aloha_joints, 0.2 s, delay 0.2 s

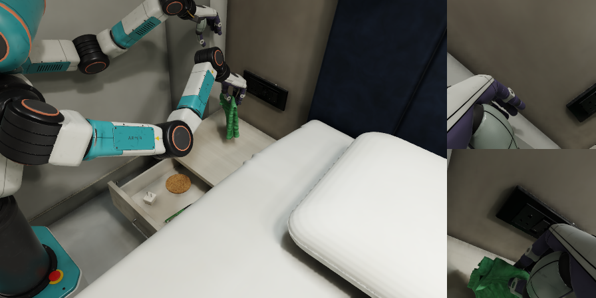R joints 79 8 -34 66 8 -82 43, 822 -111 310, 0 0 -100, 96 -29 0, 3, tips 16 38 123, 21 56 121, 4 56 123, -12 50 120, -28 52 107. L joints 92 3 -37 77 11 -87 36, 819 1 512, 26 0 -97, -97 0 -26, 59, tips 15 -10 122, 21 -85 123, 4 -85 123, -13 -86 120, -27 -87 105. Torso joints 37. Camera 28 -778 1035, 55 48 -69, 69 -73 4
[1.614, 0.045, -0.653, 1.336, 0.193, -1.527, 0.621, 0.64, 0.015, -0.010, 0.122, 0.021, -0.085, 0.123, 0.004, -0.085, 0.123, -0.013, -0.086, 0.120, -0.027, -0.087, 0.105, 1.381, 0.136, -0.594, 1.144, 0.132, -1.428, 0.744, 0.03, 0.016, 0.038, 0.123, 0.021, 0.056, 0.121, 0.004, 0.056, 0.123, -0.012, 0.050, 0.120, -0.028, 0.052, 0.107, 0.037]

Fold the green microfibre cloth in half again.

[1.614, 0.045, -0.653, 1.336, 0.193, -1.527, 0.621, 0.64, 0.015, -0.010, 0.122, 0.021, -0.085, 0.123, 0.004, -0.084, 0.123, -0.013, -0.086, 0.120, -0.027, -0.087, 0.105, 1.384, 0.141, -0.588, 1.133, 0.162, -1.396, 0.697, 0.00, 0.016, 0.053, 0.117, 0.021, 0.049, 0.119, 0.004, 0.052, 0.122, -0.012, 0.050, 0.120, -0.028, 0.052, 0.107, 0.037]
